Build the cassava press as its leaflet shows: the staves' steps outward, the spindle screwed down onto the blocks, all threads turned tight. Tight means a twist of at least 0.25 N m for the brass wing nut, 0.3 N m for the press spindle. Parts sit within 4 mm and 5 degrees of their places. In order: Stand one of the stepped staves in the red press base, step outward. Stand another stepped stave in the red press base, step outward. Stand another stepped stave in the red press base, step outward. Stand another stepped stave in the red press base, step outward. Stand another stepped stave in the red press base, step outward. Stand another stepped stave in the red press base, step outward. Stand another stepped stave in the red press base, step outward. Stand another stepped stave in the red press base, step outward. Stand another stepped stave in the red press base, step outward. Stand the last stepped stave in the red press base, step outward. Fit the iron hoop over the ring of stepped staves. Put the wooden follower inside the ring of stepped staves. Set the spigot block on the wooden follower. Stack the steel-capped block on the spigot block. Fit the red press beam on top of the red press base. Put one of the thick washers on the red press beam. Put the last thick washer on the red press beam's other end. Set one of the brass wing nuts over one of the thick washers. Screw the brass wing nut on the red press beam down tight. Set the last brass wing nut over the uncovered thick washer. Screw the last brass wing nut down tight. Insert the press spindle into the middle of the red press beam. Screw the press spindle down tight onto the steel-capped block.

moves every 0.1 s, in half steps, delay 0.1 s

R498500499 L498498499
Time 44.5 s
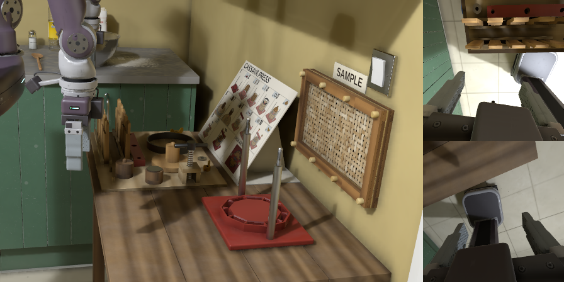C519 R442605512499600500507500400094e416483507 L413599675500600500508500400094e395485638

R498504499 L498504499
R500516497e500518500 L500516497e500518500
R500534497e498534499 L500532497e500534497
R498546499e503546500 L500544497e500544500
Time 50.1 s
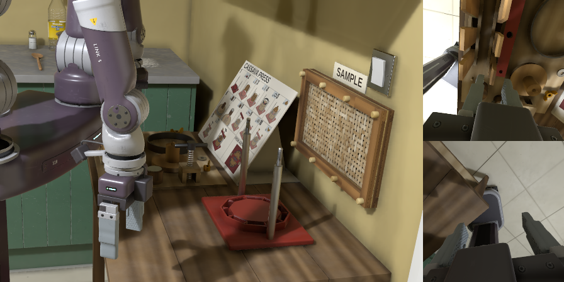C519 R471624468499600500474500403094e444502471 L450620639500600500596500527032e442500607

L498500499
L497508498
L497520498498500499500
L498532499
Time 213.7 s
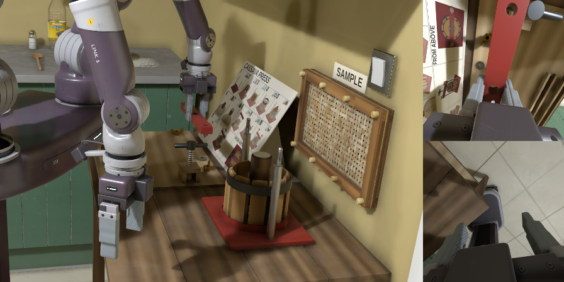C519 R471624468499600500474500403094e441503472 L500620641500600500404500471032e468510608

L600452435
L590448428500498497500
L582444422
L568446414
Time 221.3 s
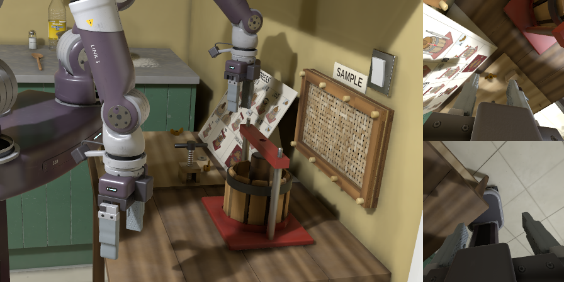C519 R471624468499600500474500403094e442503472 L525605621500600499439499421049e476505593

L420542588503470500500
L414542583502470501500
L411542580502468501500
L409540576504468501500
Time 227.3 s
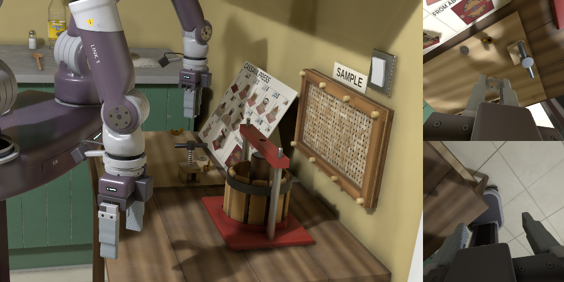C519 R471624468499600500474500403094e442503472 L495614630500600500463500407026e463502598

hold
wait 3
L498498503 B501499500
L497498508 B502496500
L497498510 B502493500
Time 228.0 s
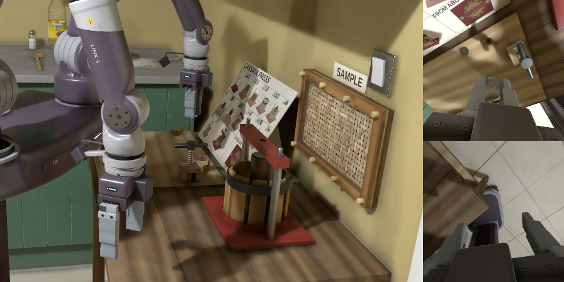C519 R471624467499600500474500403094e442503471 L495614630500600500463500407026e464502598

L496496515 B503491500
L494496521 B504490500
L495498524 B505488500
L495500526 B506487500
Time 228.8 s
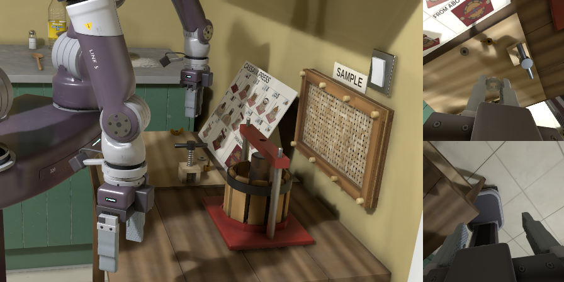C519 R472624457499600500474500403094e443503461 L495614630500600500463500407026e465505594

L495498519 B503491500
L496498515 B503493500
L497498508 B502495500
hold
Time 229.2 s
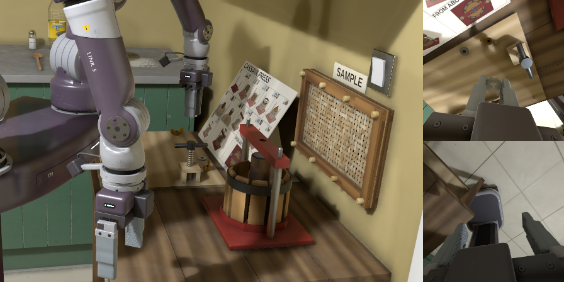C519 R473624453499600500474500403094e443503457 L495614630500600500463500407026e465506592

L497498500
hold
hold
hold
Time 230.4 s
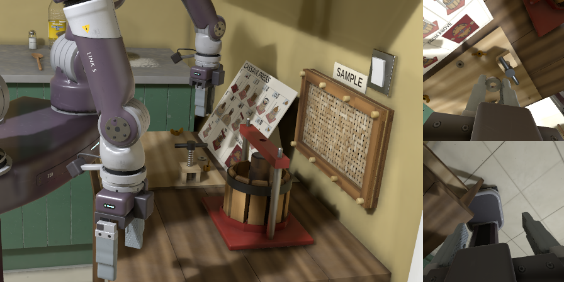C519 R473624452499600500474500403094e443503456 L504608618500600501449501414026e468502583

L566460414498530499500
L566462414497530500500
L564464416497530500500
L557472425498526499500
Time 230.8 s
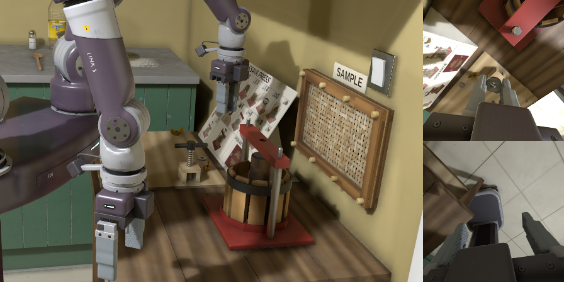C519 R473624452499600500474500403094e443503456 L519600599500600501431500428026e471499572

L547480438498520499500
L532488454498516499500
L519496472498510499500
L508500486
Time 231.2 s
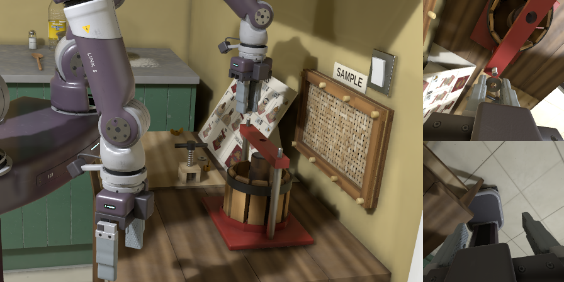C519 R473624452499600500474500403094e443503456 L529596585500600501420500440026e475499566

hold
hold
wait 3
L497496500
L494496501
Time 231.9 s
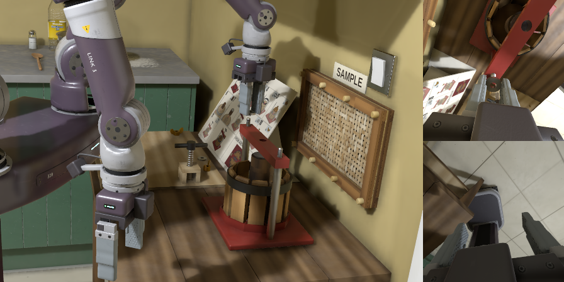C519 R473624452499600500474500403094e443503456 L531596583500600500419500441026e476499565

hold
hold
L498498499
hold
L498502499
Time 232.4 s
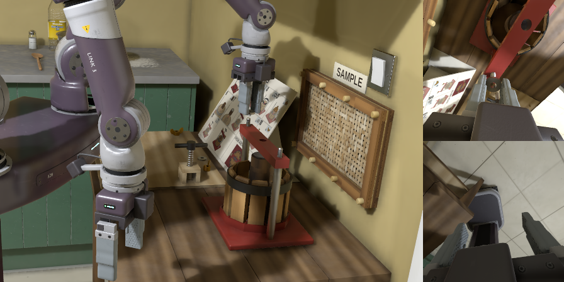C519 R473624452499600500474500403094e443503456 L530596583500600500419500441026e475499565

L498506499
L500508500
L499506502
L497506500
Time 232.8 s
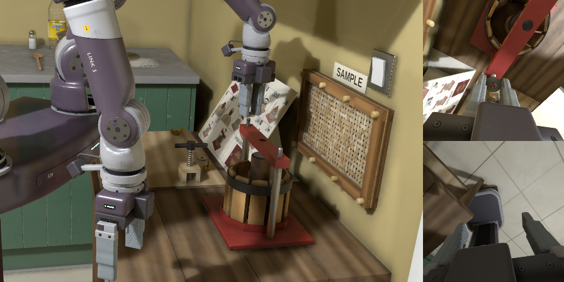C519 R473624452499600500474500403094e443503456 L531597583500600500419500441026e476500565

L497508498
L497508498
L497506500
L497508500
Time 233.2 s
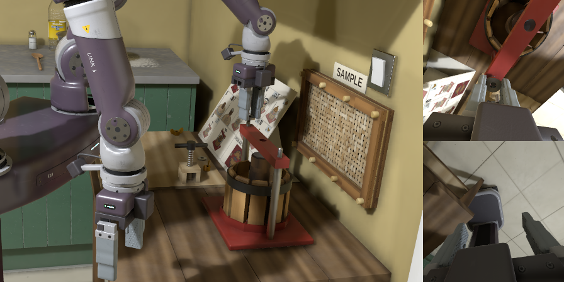C519 R473624452499600500474500403094e443503456 L531599583500600500419500441026e477501566

L498508499
L498508499
L498506499
L498506499
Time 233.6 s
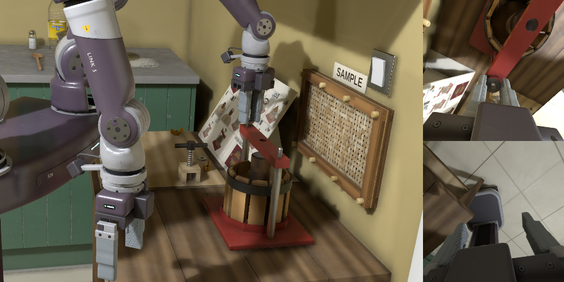C519 R473624452499600500474500403094e443503456 L531602583500600500419500441025e478502566

L498508499
L498508499
L498506499
hold
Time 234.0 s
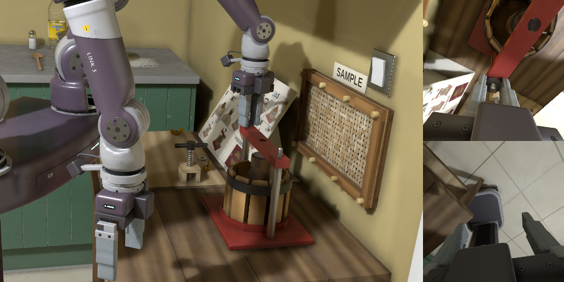C519 R473624452499600500474500403094e443503456 L530604583500600500419500441025e479502566

L498498499
hold
hold
hold
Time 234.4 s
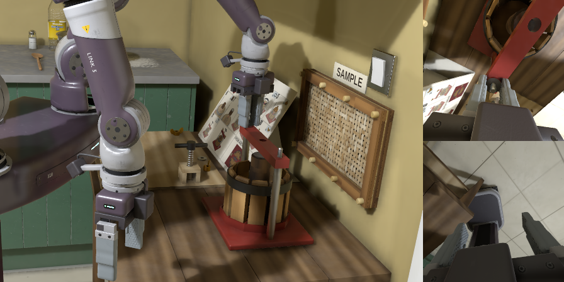C519 R473624452499600500474500403094e443503456 L531604583500600500419500441025e479502566

hold
hold
L498498499500500500517
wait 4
L497488500
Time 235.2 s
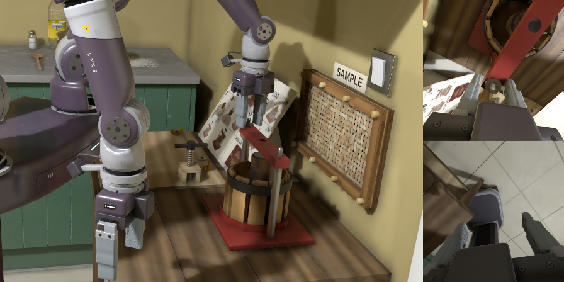C519 R473624452499600500474500403094e443503456 L531604583500600500419500441042e479502566

L497474500
L496454499
L496438499500500500506
L496444502
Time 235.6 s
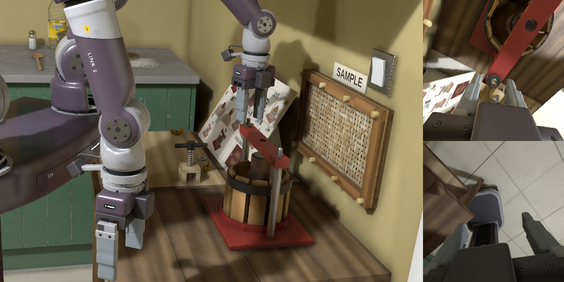C519 R473624452499600500474500403094e443503456 L531598583500600500419500441042e476500566

L493464510500496500500
L488494526500492500500
L482524544500486500500
L475552559500480500500
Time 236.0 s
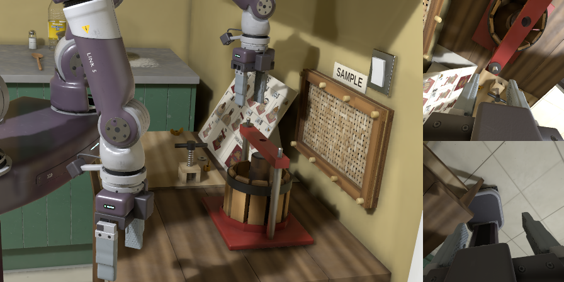C519 R473624452499600500474500403094e443503456 L529591586500600500421500439048e473498566

L469574570500476500500
L467586576500476500500
L465588579500474500500
L463580585503472500500
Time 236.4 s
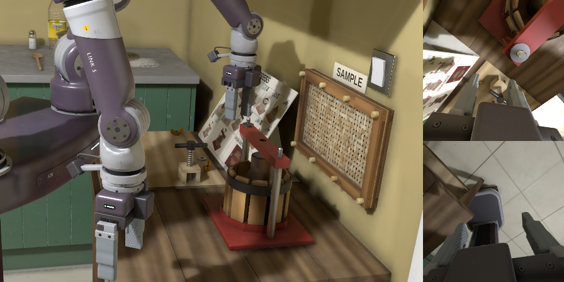C519 R473624452499600500474500403094e443503456 L524606601500600499432499427048e477504575

L460570592503470500500
L457564596501470498500
L456564597503472500500
L459568597503474500500
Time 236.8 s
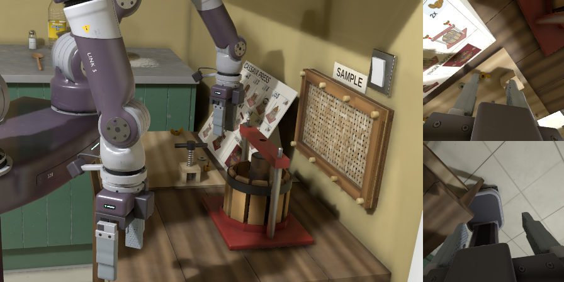C519 R473624452499600500474500403094e443503456 L516623621500600499450499413048e479515590

L461572594503474500500
L463568585503476500500
L466558575503480500500
L474544558503486500500
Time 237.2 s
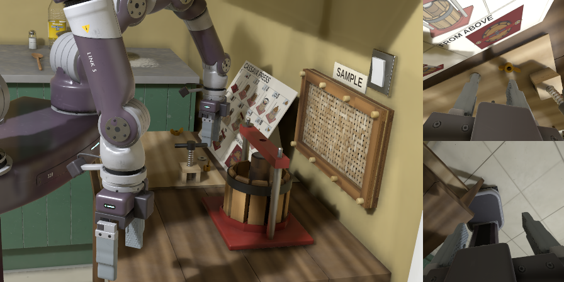C519 R473624452499600500474500403094e443503456 L508639642500600498468498405048e478530605

L482528539504490498500
L490514520
L495504506503498500500
hold
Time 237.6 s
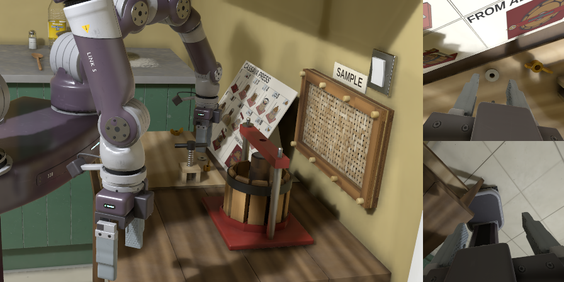C519 R473624452499600500474500403094e443503456 L504646652500600499475500403048e476538612

hold
hold
L498500499500500500487
L498510499
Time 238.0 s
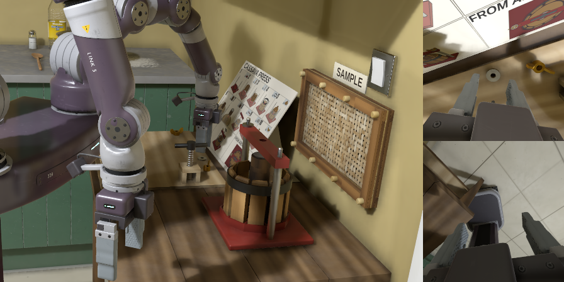C519 R473624452499600500474500403094e443503456 L504646652500600500476500403048e476538612

L498522499
L500528500
L499526502500500500500
L498518499
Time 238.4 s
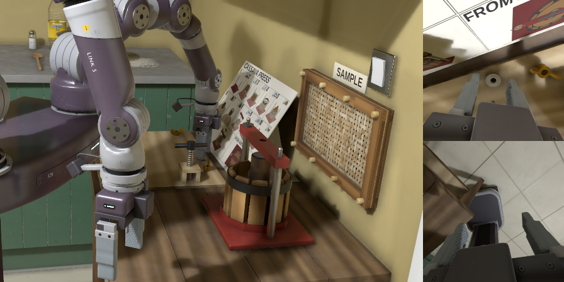C519 R473624452499600500474500403094e443503456 L504652652500600500476499403040e477542613

L498510499
L498504499
L498502499500500500465
hold
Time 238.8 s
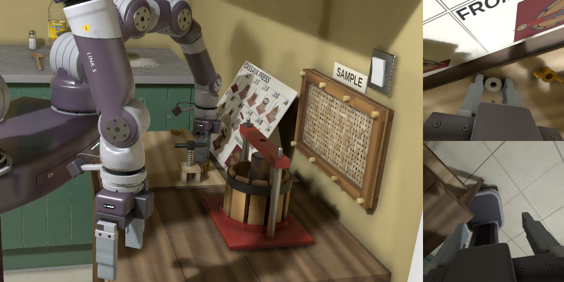C519 R473624452499600500474500403094e443503456 L504654652500600500476499403027e477545613

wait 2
L498498499
L498484499
L500466497
L501444488501502498500
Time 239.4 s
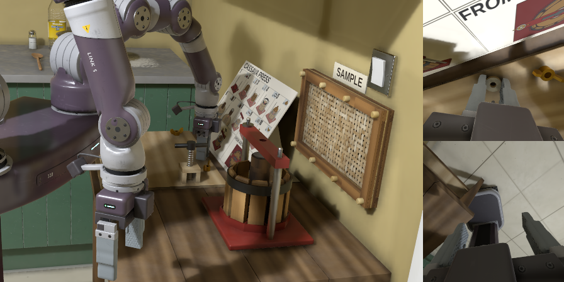C519 R473624452499600500474500403094e443503456 L504652652500600499476499403026e477544613

L504430475500506500500
L514424448499512502500
L525424421499520502500
L532424406499524502500
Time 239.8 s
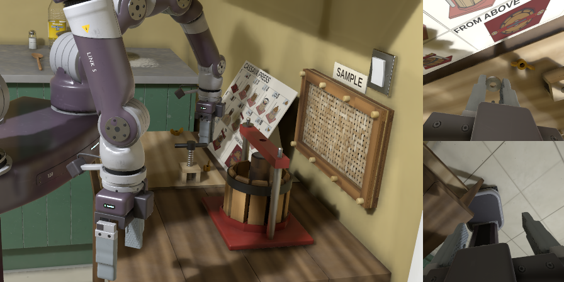C519 R473624452499600500474500403094e443503456 L507637644500600501469501405026e477531607

L532426401497526500500
L532426401497526500500
L532426401497526500500
L532426399497528500500
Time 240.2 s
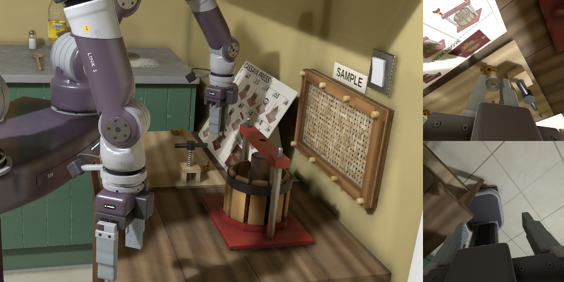C519 R473624452499600500474500403094e443503456 L514621623500600501451501413026e477515592

L532424399497530500500
L532424399497530500500
L531426400497530500500
L532436401497532500500
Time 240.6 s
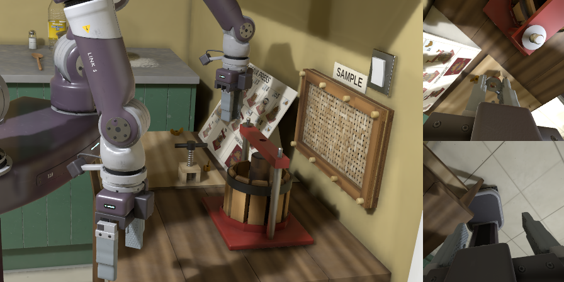C519 R473624452499600500474500403094e443503456 L521605601500600501433501426026e475503576

L534446400497532500500
L536466394497534500500
L539486384497538500500
L541496380498538499500
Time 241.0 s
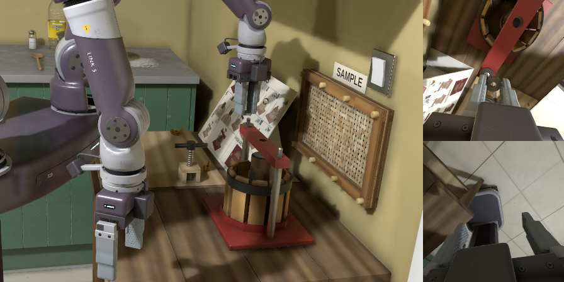C519 R473624452499600500474500403094e443503456 L529595578500600501416500445026e473498564

L542498379498538499500
L541500378497538500500
L541500380497536500500
L537500392498530499500
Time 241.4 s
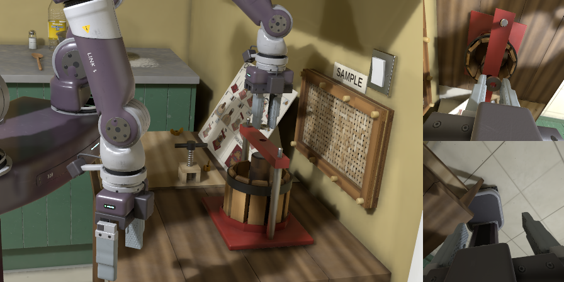C519 R473624452499600500474500403094e443503456 L538595552499600501404499472026e478500553

L530500407497526498500
L521500433497518498500
L512500458498512499500
L506498479
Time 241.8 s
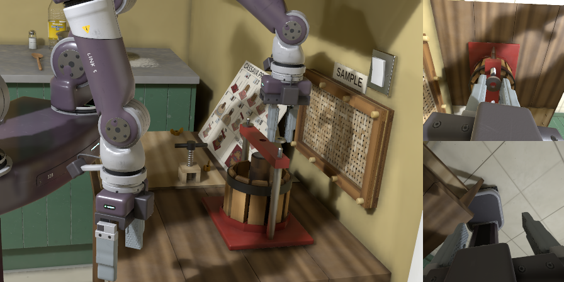C519 R473624452499600500474500403094e443503456 L543596534500600501401500488026e483504544

hold
hold
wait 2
L497500500
L497502500
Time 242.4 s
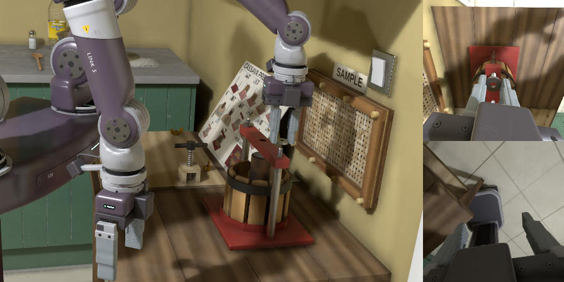C519 R473624452499600500474500403094e443503456 L544596532500600500401500490026e484504543

L499506502497500500500
L499508502
L499508502
L497508500
